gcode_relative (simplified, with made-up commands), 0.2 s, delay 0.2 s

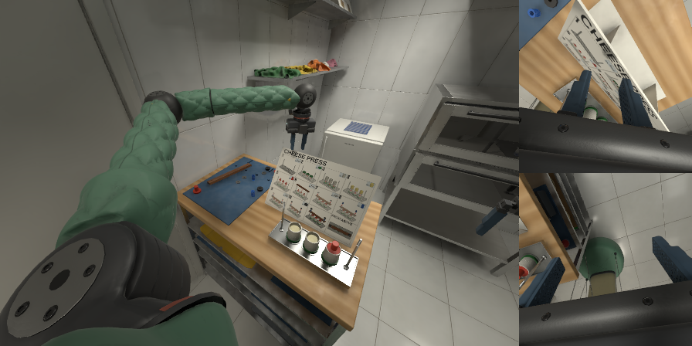R 670 -214 1200, 0 0 -100, 0 -100 0, 110. L 759 403 1201, 0 0 -100, 72 -69 0, 36. Base. Head 42 34. Camera 130 60 1542, 61 55 -57, 67 -74 -1

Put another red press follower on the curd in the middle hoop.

T2 G91 G1 X25.7 Y38.2 Z3.5
